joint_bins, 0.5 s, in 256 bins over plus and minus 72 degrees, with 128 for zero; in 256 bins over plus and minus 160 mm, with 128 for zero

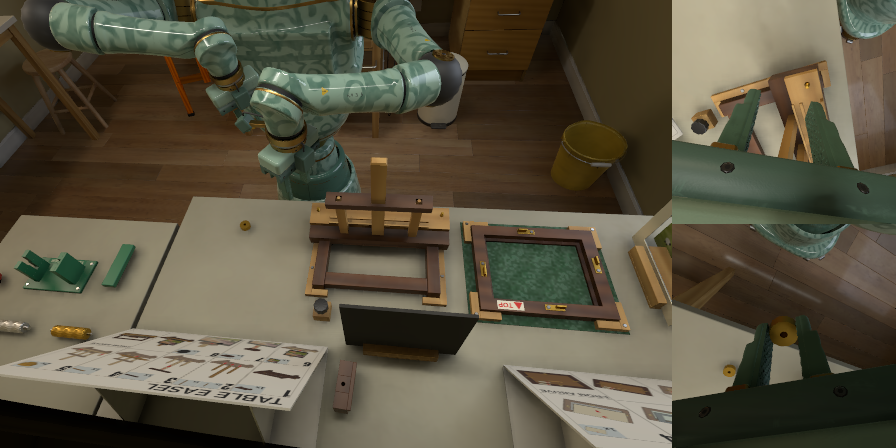R joints 123 25 -99 129 139 -85 84, 301 -47 1026, -12 8 -99, -63 77 13, 23. L joints 101 27 -78 92 139 -125 -10, 506 103 1041, -3 -6 -100, -87 50 0, 44. Torso joints 292. Base. Camera 974 283 1584, -57 -13 -81, -12 99 -8

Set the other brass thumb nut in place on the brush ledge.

128 127 128 128 128 128 128 0 128 128 128 129 128 128 128 101 128 153 103 129
